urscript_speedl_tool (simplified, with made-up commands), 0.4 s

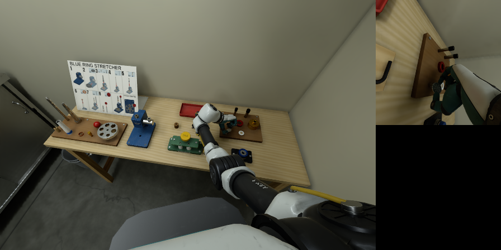R 231 699 496, 41 84 -35, 64 1 77, 14, tips 17 26 107, 18 66 109, 6 43 68, -10 40 60, -21 40 54. Base. Camera 1543, 0 79 61, 100 0 0

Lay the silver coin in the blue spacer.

speedl(in_tool([-0.086, -0.048, 0.017, -0.08, 0.38, -0.26]), a=5)
rq_move(255)
set_thumb([0.000, 0.000, 0.000])
set_index([0.000, 0.000, 0.000])
set_middle([0.000, 0.003, -0.006])
set_ring([0.000, 0.003, -0.002])
set_little([-0.001, 0.002, -0.002])
set_base([0.000, 0.000, 0.000])
